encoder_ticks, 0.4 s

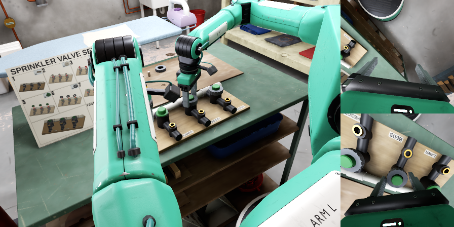R joints 88 39 -93 113 -94 87 -103, 523 -135 83, 1 0 -100, 6 100 0, 65. L joints 104 59 -87 115 103 -101 58, 500 286 240, 0 0 -100, 0 100 0, 110. Torso joints 514. Base. Camera 255 620 629, 34 -72 -61, -93 -37 -8
3052,2490,995,3329,983,3034,881,65,3229,2719,1063,3361,3220,904,2706,110,514,0,0,2048

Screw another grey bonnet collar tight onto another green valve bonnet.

3051,2490,995,3328,984,3033,795,65,3229,2719,1063,3361,3220,904,2706,110,514,0,0,2048
